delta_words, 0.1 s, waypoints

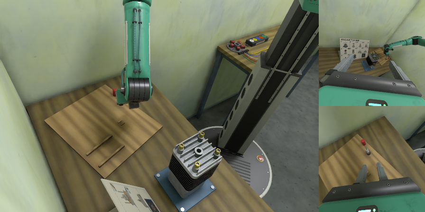R -52 623 610, -17 80 57, 96 1 27, 30. L 537 233 185, -94 34 9, -1 -29 96, 110. Camera 754, 8 72 68, 99 -11 0

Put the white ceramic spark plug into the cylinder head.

R left 27 down 26 away 28 tipaway 3 ccw 1 L right 1 down 1 near 1
